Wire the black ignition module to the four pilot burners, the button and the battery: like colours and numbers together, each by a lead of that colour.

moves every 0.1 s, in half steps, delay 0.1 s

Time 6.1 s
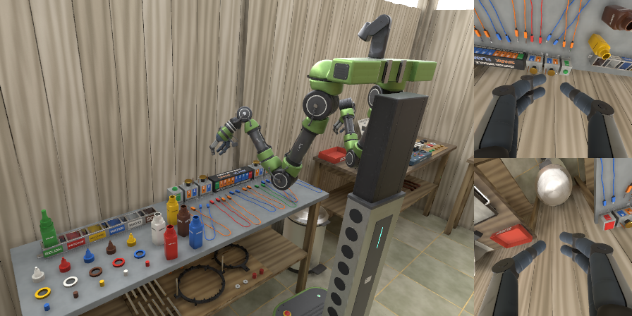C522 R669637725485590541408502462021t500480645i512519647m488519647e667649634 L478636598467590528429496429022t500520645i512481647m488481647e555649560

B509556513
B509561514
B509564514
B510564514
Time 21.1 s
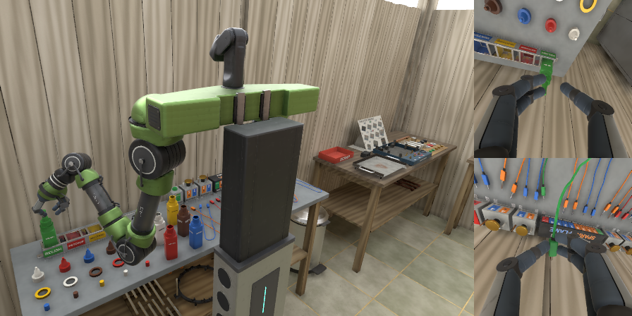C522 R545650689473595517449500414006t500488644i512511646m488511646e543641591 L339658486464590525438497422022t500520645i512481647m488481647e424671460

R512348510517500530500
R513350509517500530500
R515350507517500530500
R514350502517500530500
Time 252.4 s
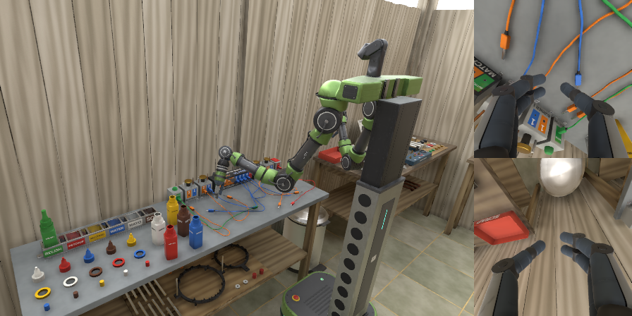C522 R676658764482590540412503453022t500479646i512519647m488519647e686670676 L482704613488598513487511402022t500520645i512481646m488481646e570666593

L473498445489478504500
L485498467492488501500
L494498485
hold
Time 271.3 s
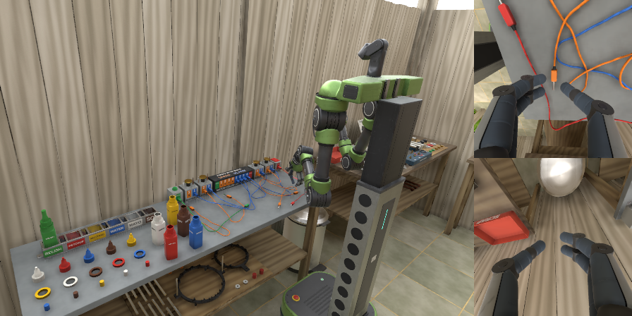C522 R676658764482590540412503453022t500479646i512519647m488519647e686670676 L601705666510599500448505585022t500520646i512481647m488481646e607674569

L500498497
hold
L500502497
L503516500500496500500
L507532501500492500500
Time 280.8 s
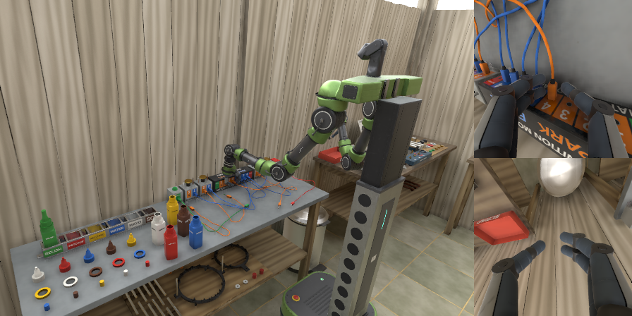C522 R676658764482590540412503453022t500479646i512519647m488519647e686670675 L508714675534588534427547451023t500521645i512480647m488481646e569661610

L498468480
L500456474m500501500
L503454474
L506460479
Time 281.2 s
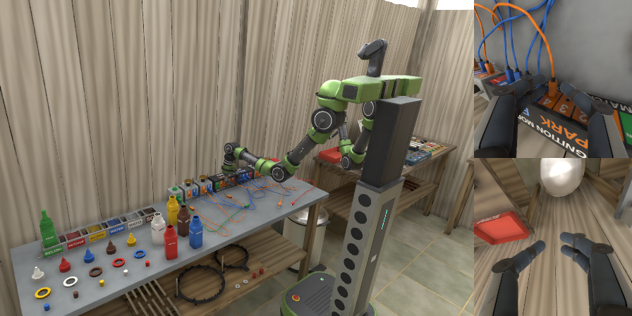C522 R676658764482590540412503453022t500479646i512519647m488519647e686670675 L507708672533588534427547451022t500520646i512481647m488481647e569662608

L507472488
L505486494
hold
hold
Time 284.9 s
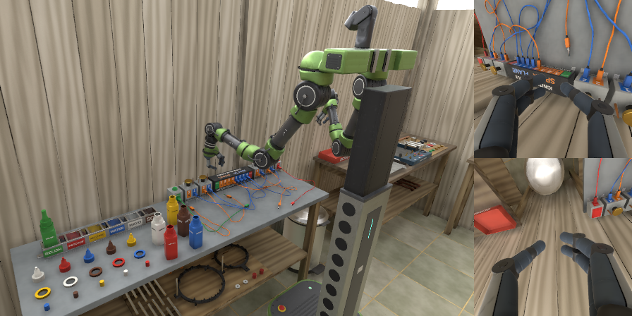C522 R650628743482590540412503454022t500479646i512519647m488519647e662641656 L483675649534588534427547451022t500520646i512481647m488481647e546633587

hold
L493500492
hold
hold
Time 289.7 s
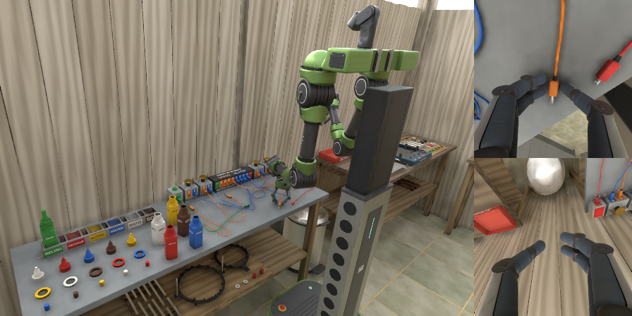C522 R652629744482590540412503453022t500479646i512519647m488519647e662641656 L574721632493600493596505474022t500520645i512481647m488481647e583645559

hold
hold
hold
Lt500495500i500505500m500505500
L500504497
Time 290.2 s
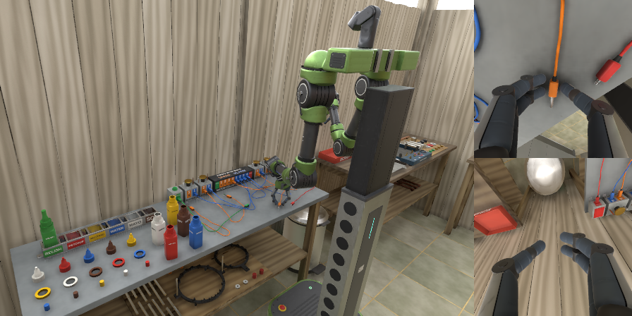C522 R652629744482590540412503453022t500479646i512519647m488519647e662641656 L574721632494600493596504474021t500520645i512481647m488482647e583645559

Li500505500m500505500
Lt500495500i500505500m500505500
Li500505500m500505500
Lt500501500i500505500m500502500
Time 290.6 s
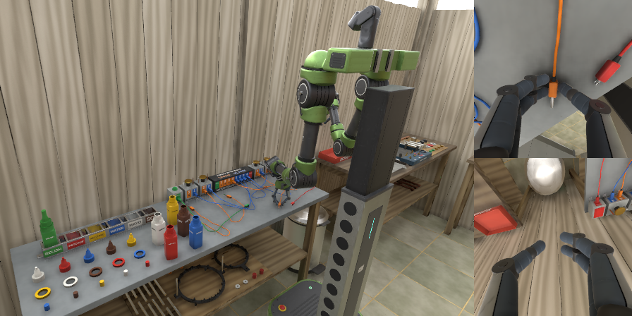C522 R652629744482590540412503453022t500479646i512519647m488519647e662641656 L574721632494600493596504474012t500516645i512487647m488487647e583645559

Lt500495498i500504498m500504498
Lt500484493i500511495m500512495
Lt500475487i500517491m500518491
Lt500474486i500519490m500519490
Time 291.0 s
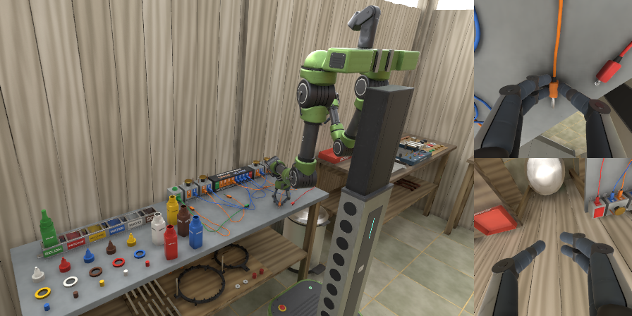C522 R652629744482590540412503453022t500479646i512519647m488519647e662641656 L574722632493600493596505474007t500513644i512489646m488489646e583645559

L501496498t500476487i500519491m500520490
L503482503
L504466508t500479490i500517493m500518492
L504452514t500484493i500513495m500513494
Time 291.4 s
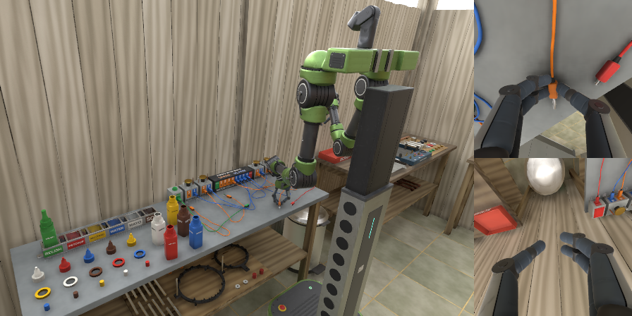C522 R652629744482590540412503453022t500479646i512519647m488519647e662641656 L574719633493600493596505474006t500512644i512489646m488489646e583645559

L504452514
L503460513
L504474508m500514494
hold
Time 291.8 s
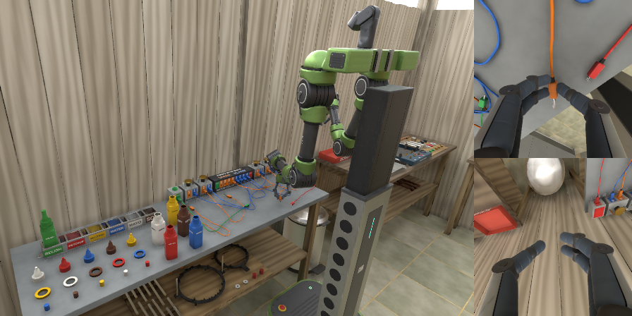C522 R652629744482590540412503453022t500479646i512519647m488519647e662641656 L575712635493600493596505474007t500513644i512489646m488489646e582645560

hold
hold
L482484503506496502500
L464470509513496506500
L442464517527508514500
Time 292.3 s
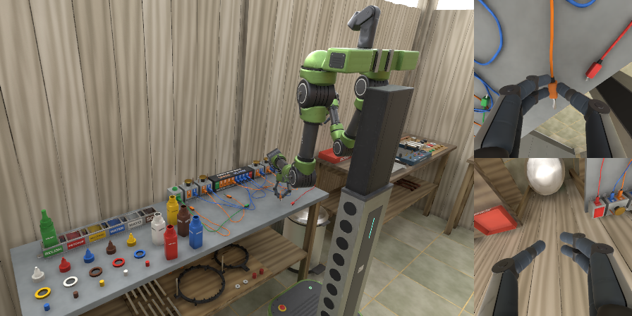C522 R652629744482590540412503453022t500479646i512519647m488519647e662641656 L573710636493600495597506475007t500513644i512489646m488489646e583645560

L430470520537526525500
L430482520538550533500t500483492i500514493m500515493
L432492520529566537500
L438498519518576538500t500480490i500516492m500517492
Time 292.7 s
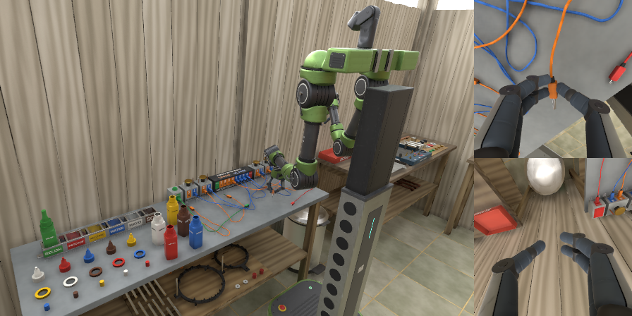C522 R652629744482590540412503453022t500479646i512519647m488519647e662641656 L561706640480596518589525461007t500513644i512489646m488489646e584645555

L438498519509580536500t500483492i500514494m500515494
L441500519501584534500t500480491i500516493m500517493
L438500519496584530500t500478489i500518492m500519491
L437500521490584525500t500477488i500519491m500520490
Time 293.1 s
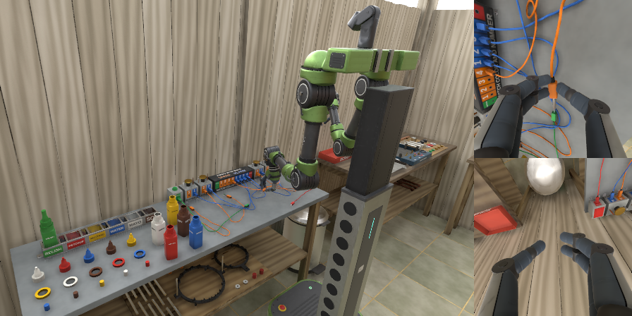C522 R652629744482590540412503453022t500479646i512519647m488519647e662641656 L550706645473590535553544427006t500512644i512489646m488489646e583645557

L434500521485586519500
L429498525480586512500
L425498526478586505500
L422498527484586500500
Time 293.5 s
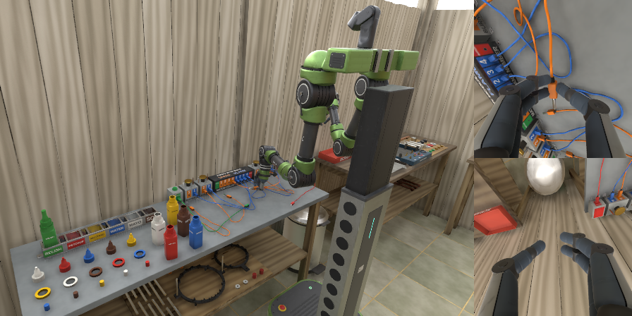C522 R652629744482590540412503453022t500479646i512519647m488519647e662641656 L538706649484591538505540408006t500512644i512489646m488489646e580645566

L422500527493586497500
L421500524504586495500
L421500524511588493500
L423498522513588493500
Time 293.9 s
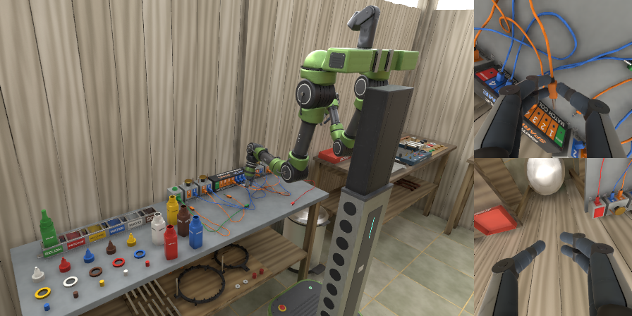C522 R652629744482590540412503453022t500479646i512519647m488519647e662641656 L523706655509592539453538420006t500512644i512489646m488489646e573643574

L424502524513586493500
L432516527511572493500
L440532529509556495500
L459540526505532497500
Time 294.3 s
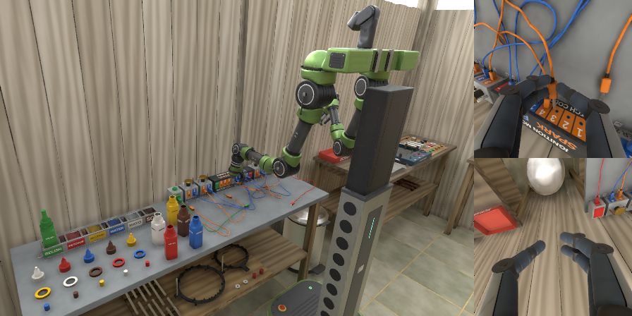C522 R652629744482590540412503453022t500479646i512519647m488519647e662641656 L512708659530588536427545449006t500512644i512489646m488489646e562640583

L476538517
L491524508
Lt500479490i500517492m500518492
Lt500484493i500513494m500514494
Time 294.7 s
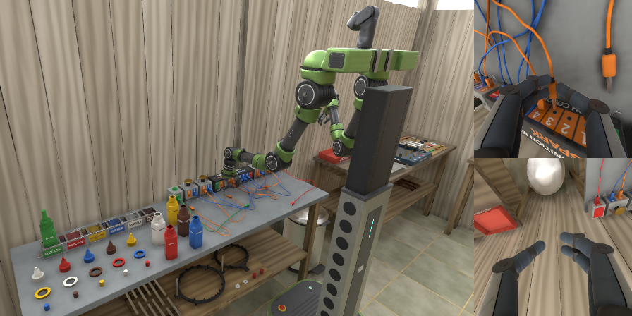C522 R652629744482590540412503453022t500479646i512519647m488519647e662641656 L508714663534587535423547457006t500512644i512489646m488489646e558637587

L501500498
hold
hold
hold
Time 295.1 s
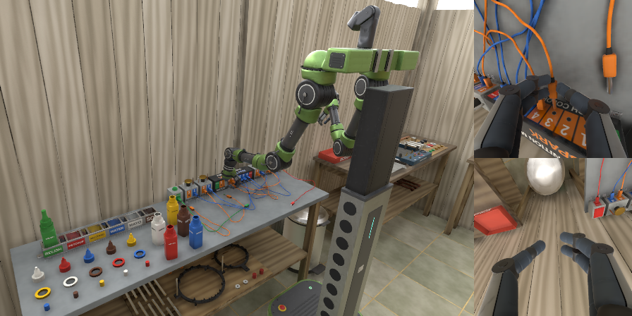C522 R652629744482590540412503453022t500479646i512519647m488519647e662641656 L508714663534587535423547457007t500512644i512489646m488489646e558637587

hold
L495496506
L489496514502502501500
L482496522
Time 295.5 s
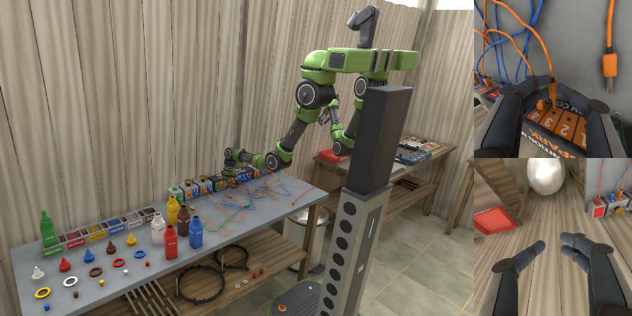C522 R652629744482590540412503453022t500479646i512519647m488519647e662641656 L507714663534587535423547457007t500512644i512489646m488489646e557637588

L484498520
L489498514
L496498505
hold
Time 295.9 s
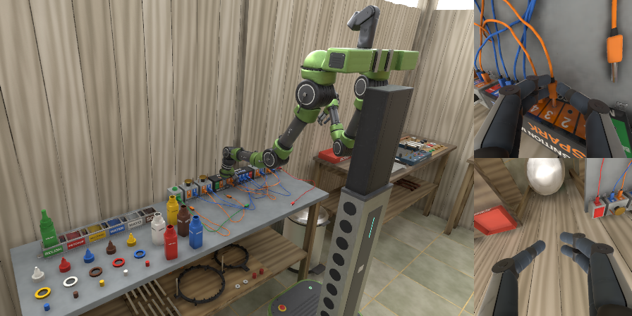C522 R652629744482590540412503453022t500479646i512519647m488519647e662641656 L505714667534587535423547458007t500512644i512489646m488489646e555635591

hold
L492498507
L486498514
L480498522
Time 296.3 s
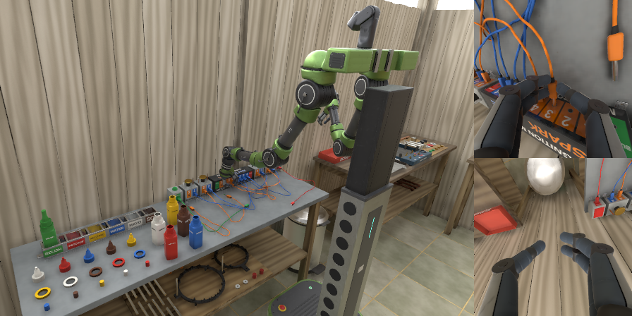C522 R652629744482590540412503453022t500479646i512519647m488519647e662641656 L504714667534587535423547457007t500512644i512488646m488489646e554634593

L479498526t500482491i500516493m500516493
L477498528t500479489i500518492m500518491
L473494530t500478488i500520491m500520490
L475494528
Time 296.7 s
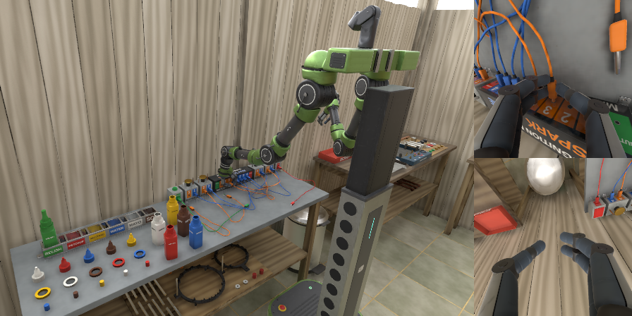C522 R652628744481590540412503453022t500479646i512519647m488519647e662641656 L502714670534587534423547458006t500511643i512488646m488488646e550630597

L485496516
L496496505
L504496495
L505496494
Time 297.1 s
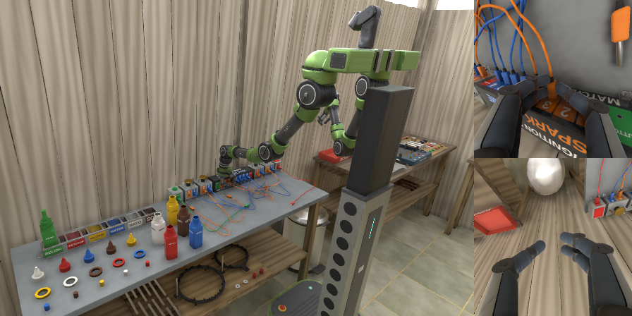C522 R652629744482590540412503453022t500479646i512519647m488519647e662641656 L501714671534587534423547458006t500511643i512488646m488488646e550631597

hold
hold
hold
Lt500479489
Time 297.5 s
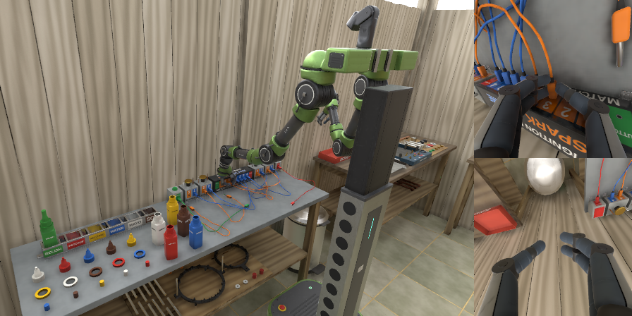C522 R652629745482590540412503453022t500479646i512519647m488519647e662641656 L501714671534587535423547458006t500511643i512488646m488488646e551632596

Lt500485493i500514494m500514494
Lt500498499i500502498m500502498
Lt500507502i500494500m500494500
Lt500509502i500493500m500493500
Lt500509502i500492501m500493501
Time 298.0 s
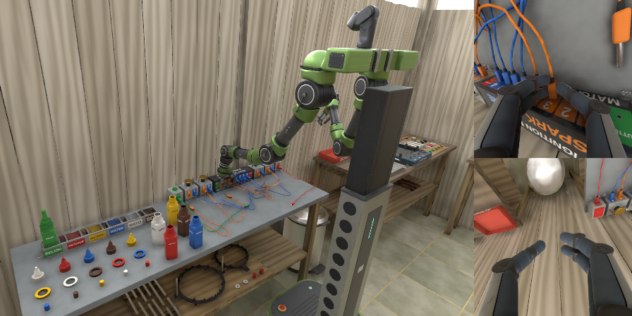C522 R652629744482590540412503453022t500479646i512519647m488519647e662641656 L502714671534587535422547457013t500515644i512486646m488485646e551632595

Lt500504501i500496501m500496501
Li500499500m500499500
L498496496t500499500
L496480486i500501500
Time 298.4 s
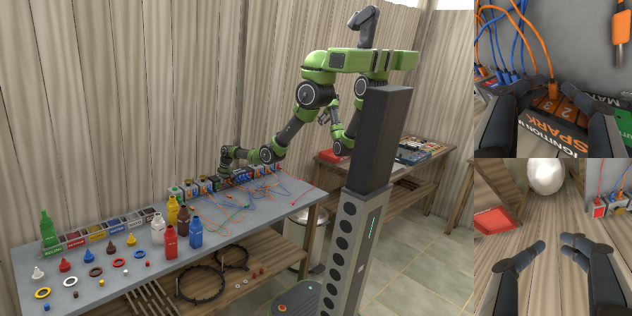C522 R652629744482590540412503453022t500479646i512519647m488519647e662641656 L502714670534587535422547458023t500521646i512481646m488481646e551632595

L494458472
L494432457499496504500
L492412440499492507500
L484400425499488514500
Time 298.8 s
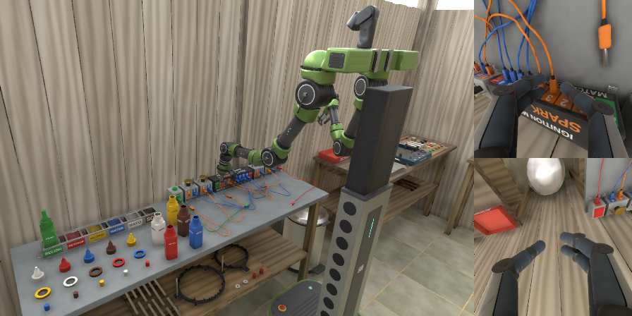C522 R652629744482590540412503453022t500479646i512519647m488519647e662641656 L500702663530589536422544455022t500520645i512481647m488481646e555636589

L474396415499484520500
L468396410498482522500
L463396409498482522500
L463396409498482522500
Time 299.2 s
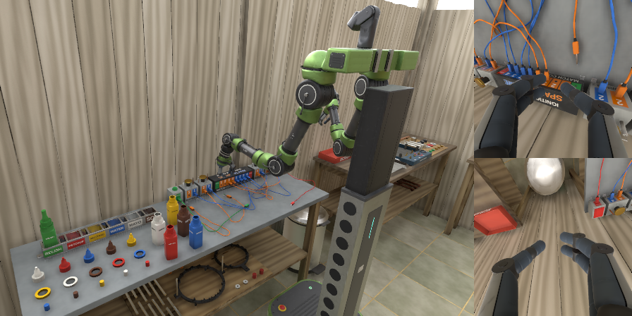C522 R652629744482590540412503453022t500479646i512519647m488519647e662641656 L494683647514592537422534447022t500520645i512481647m488481646e562641579

L463396409497482523500
L463396409497482523500
L463394409497482523500
L463396409497482523500
